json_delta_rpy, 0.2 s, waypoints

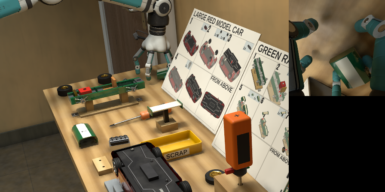R 746 107 26, -16 6 -98, 91 -37 -18, 102, tips 0 -60 147, 55 -18 147, 35 47 147, -35 47 147, -55 -18 147. Base. Camera 215 -1505 628, 26 89 -38, 94 -33 -11

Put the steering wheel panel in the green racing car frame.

{"arm": {"position": {"x": -1.8, "y": 0.9, "z": 0.8}, "grip": 0.69, "thumb": {"thumb_x": 0.0, "thumb_y": -2.0, "thumb_z": 0.0}, "index": {"index_x": 4.0, "index_y": -1.0, "index_z": 0.0}, "middle": {"middle_x": 1.0, "middle_y": 3.0, "middle_z": 0.0}, "ring": {"ring_x": -1.0, "ring_y": 3.0, "ring_z": 0.0}, "little": {"little_x": -4.8, "little_y": -1.7, "little_z": -0.1}}, "base": {"forward": -0.1, "left": -0.1, "turn_left": 0.0}}
